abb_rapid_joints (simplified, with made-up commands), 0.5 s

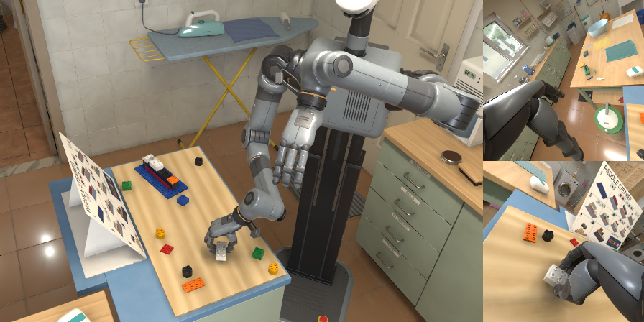R joints 1 13 -29 96 -25 -96 99, 475 -246 41, 1 0 -100, 32 -95 0, 25, tips 16 25 123, 25 67 124, 6 67 125, -13 41 59. L joints 104 40 -62 75 -107 91 -124, 593 -44 538, 0 0 -100, -100 0 0, 96, tips 17 13 122, 29 -106 123, 6 -107 125, -18 -107 121. Torso joints 829. Camera 1415 114 1191, -75 -25 -62, -35 93 5
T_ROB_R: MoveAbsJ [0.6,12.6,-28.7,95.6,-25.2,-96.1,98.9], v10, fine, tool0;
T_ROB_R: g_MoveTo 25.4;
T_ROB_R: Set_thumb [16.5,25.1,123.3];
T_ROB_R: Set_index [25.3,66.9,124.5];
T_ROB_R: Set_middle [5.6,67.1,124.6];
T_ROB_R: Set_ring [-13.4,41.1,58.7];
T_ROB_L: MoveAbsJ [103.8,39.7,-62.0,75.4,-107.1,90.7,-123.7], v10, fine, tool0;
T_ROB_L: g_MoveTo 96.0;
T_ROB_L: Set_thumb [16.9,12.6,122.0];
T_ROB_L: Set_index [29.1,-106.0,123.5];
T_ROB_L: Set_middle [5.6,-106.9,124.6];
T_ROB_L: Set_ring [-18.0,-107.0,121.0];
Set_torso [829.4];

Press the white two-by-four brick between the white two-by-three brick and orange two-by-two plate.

T_ROB_R: MoveAbsJ [-12.5,24.0,-22.5,117.8,-19.8,-93.8,85.5], v300, fine, tool0;
T_ROB_R: g_MoveTo 10.8;
T_ROB_R: Set_thumb [20.3,55.5,112.0];
T_ROB_R: Set_index [24.4,50.4,119.4];
T_ROB_R: Set_middle [5.6,51.3,118.4];
T_ROB_R: Set_ring [-13.3,41.9,57.1];
